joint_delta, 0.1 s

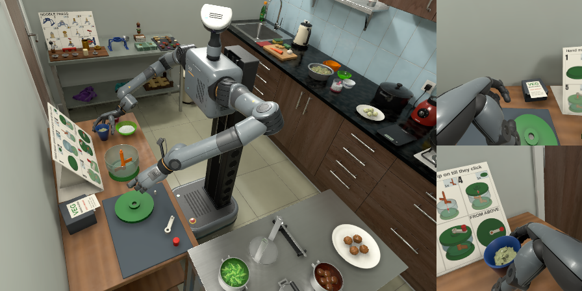R joints -5 61 -22 99 -158 15 -79, 538 -294 852, 46 60 -65, 79 -61 0, 86, tips 16 -5 124, 28 98 125, 6 98 125, -13 40 67. L joints 99 106 -123 116 -109 18 -106, 516 302 1027, 18 -45 -88, -93 -36 0, 21, tips 17 -20 107, 26 -72 109, 6 -44 75, -13 -40 66. Torso joints 733. Base. Camera 697 1022 1892, -45 -60 -66, -86 50 12

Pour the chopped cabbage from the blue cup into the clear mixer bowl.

R503490497492494499497500t500500500i500500500m500500500r500500499 L500500500500501500499500t500499501i500500500m500500500r500500500 B500500500
